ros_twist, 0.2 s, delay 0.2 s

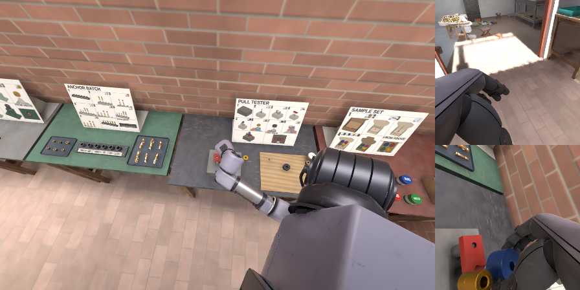R 326 -358 995, -15 -32 -94, 91 -42 0, 42, tips 15 21 124, 23 77 125, 5 78 125, -13 69 122, -33 70 109. L 231 327 981, 50 12 -86, 35 -94 7, 96, tips 15 12 123, 26 -105 124, 5 -106 125, -16 -106 122, -40 -102 103. Base. Head -59 63. Camera 192 -54 1748, 23 -39 -89, -86 -51 0

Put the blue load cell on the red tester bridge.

right_twist: {linear: {x: -0.001, y: -0.001, z: -0.019}, angular: {x: 0.00, y: 0.00, z: 0.00}}
right_gripper: {position: 0.027}
right_thumb: {thumb_x: 0.000, thumb_y: 0.000, thumb_z: 0.000}
right_index: {index_x: 0.000, index_y: 0.000, index_z: 0.000}
right_middle: {middle_x: 0.000, middle_y: 0.000, middle_z: 0.000}
right_ring: {ring_x: 0.000, ring_y: 0.000, ring_z: 0.000}
right_little: {little_x: 0.000, little_y: 0.000, little_z: 0.000}
left_twist: {linear: {x: 0.000, y: 0.000, z: 0.000}, angular: {x: 0.00, y: 0.00, z: 0.00}}
left_gripper: {position: 0.096}
left_thumb: {thumb_x: 0.000, thumb_y: 0.000, thumb_z: 0.000}
left_index: {index_x: 0.000, index_y: 0.000, index_z: 0.000}
left_middle: {middle_x: 0.000, middle_y: 0.000, middle_z: 0.000}
left_ring: {ring_x: 0.000, ring_y: 0.000, ring_z: 0.000}
left_little: {little_x: 0.000, little_y: 0.000, little_z: 0.000}
cmd_vel: {linear: {x: 0.000, y: 0.000}, angular: {z: 0.00}}
head: {pan: 0.00, tilt: 0.00}
